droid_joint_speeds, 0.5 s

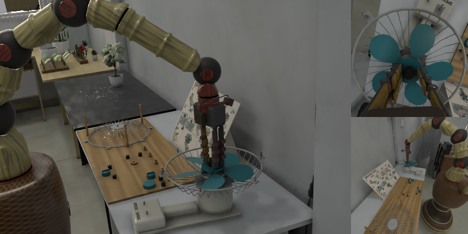R joints 22 27 26 74 1 54 137, 651 -247 916, 0 1 -100, -35 93 1, 40. Torso joints 169. Base. Camera 207 -1337 1476, 28 90 -33, 94 -32 -8

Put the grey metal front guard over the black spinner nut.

[-0.04, -0.14, -0.06, 0.04, 0.00, 0.15, -0.03, 0.70, 0.000, 0.000, 0.000, 0.000]
